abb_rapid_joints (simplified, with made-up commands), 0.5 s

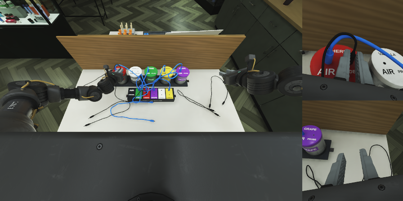R joints 84 81 -102 132 -29 -46 -85, 517 -419 269, 80 0 -60, 19 -95 25, 28. L joints 59 42 -108 98 37 -41 -110, 655 226 147, 93 -20 -31, -21 -98 1, 11. Torso joints 831. Base. Head 0 63. Camera 113 0 707, 46 0 -89, 0 -100 0
T_ROB_R: MoveAbsJ [84.1,80.9,-101.9,131.6,-28.7,-46.5,-84.9], v10, fine, tool0;
T_ROB_R: g_MoveTo 27.7;
T_ROB_L: MoveAbsJ [58.8,42.2,-108.1,97.5,36.6,-41.3,-110.1], v10, fine, tool0;
T_ROB_L: g_MoveTo 10.9;
Set_torso [831.2];
Set_base [0.0,0.0,0.0];
Set_head [0.0,62.9];

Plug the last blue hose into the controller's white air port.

T_ROB_R: MoveAbsJ [84.1,80.9,-101.9,131.8,-28.6,-46.6,-84.9], v10, fine, tool0;
T_ROB_L: MoveAbsJ [58.6,44.2,-108.4,101.6,39.5,-42.1,-112.9], v40, fine, tool0;
T_ROB_L: g_MoveTo 24.5;
Set_base [-0.1,0.0,0.0];
